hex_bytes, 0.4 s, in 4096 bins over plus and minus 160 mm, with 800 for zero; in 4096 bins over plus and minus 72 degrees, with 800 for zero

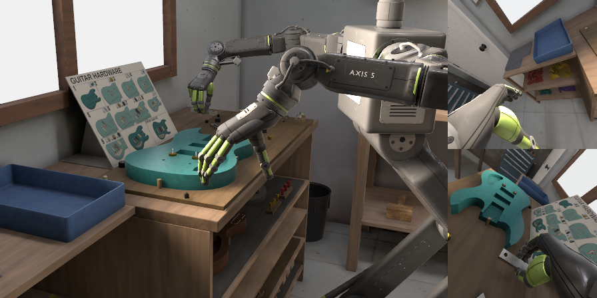R -67 388 1764, 0 100 0, -57 0 -82, 15, tips 15 31 124, 24 61 126, 6 62 125, -10 41 58, -21 39 53. L 28 311 862, 0 100 0, 99 0 14, 96, tips 15 12 123, 21 -106 124, 4 -106 125, -13 -107 122, -28 -104 102. Base. Camera 496, 0 29 96, 100 -1 0

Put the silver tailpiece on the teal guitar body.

A72CC17407FA8097AAFEE8008008008008008008008008007F580E7EE7FC80C7F57FD801801800800800000800800800800800800800800800800800800800800800800800800
